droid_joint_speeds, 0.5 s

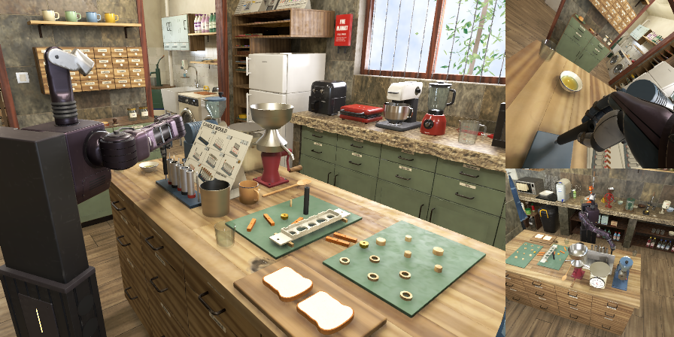R joints 92 1 -102 50 86 -47 19, 649 98 1043, 1 -1 -100, 82 57 0, 13, tips 13 26 105, 20 51 105, 5 51 105, -8 36 47, -18 35 42. Torso joints 739. Base. Camera -711 -875 1537, 88 34 -33, 35 -94 -1

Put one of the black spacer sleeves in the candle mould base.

[-0.08, -0.02, -0.01, -0.04, -0.06, 0.06, 0.01, 1.00, 0.000, 0.000, 0.000, 0.000, 0.000, 0.000, 0.000, 0.000, 0.000, 0.000, 0.000, 0.000, 0.000, 0.000, 0.000, 0.000, 0.000, 0.000, 0.000]
